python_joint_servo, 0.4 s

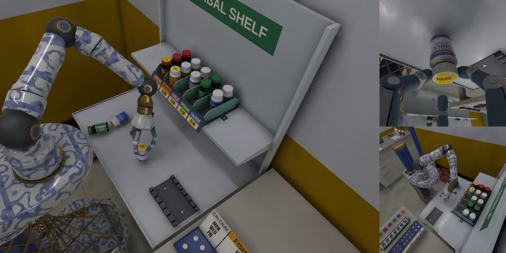R joints -48 66 -58 111 39 59 50, 394 -49 847, -38 -31 -87, 21 -95 25, 48, tips 0 -25 146, 29 17 148, -32 19 146. Torso joints 569. Base. Camera 142 -658 1728, 42 50 -76, 81 -59 5
arm.servo_j([-0.834, 1.145, -1.013, 1.931, 0.681, 1.027, 0.878])
arm.gripper.move(0.048)
arm.move_thumb(0.000, -0.025, 0.146)
arm.move_index(0.029, 0.017, 0.148)
arm.move_middle(-0.032, 0.019, 0.146)
torso.move(0.569)
base.move(0.000, 0.000, 0.000)

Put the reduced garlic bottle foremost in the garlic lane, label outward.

arm.servo_j([-0.989, 1.000, -1.124, 1.971, 0.505, 0.949, 0.650])
arm.gripper.move(0.033)
arm.move_thumb(0.000, -0.021, 0.144)
arm.move_index(0.024, 0.012, 0.146)
